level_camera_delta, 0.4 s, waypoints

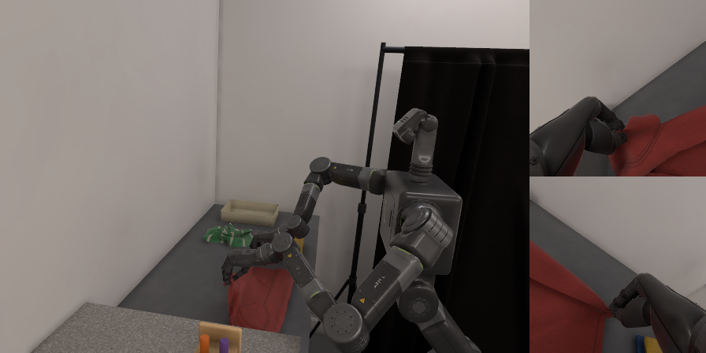R 1 699 1372, -31 95 10, -89 -32 31, 0, tips 12 42 124, 21 48 125, 5 51 127, -13 47 121, -28 49 109. L -77 626 1067, -39 92 6, 91 40 -15, 0, tips 16 -37 125, 23 -51 126, 7 -49 126, -13 -47 122, -28 -49 109. Base. Camera 760, 1 26 97, 100 -6 0

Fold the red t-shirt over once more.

R500500500500500500501t507535481i498479489m500486492r500500500l500500500 L515495497501500505501t504463480i496522489m498512493r500499500l500500500 B500500500
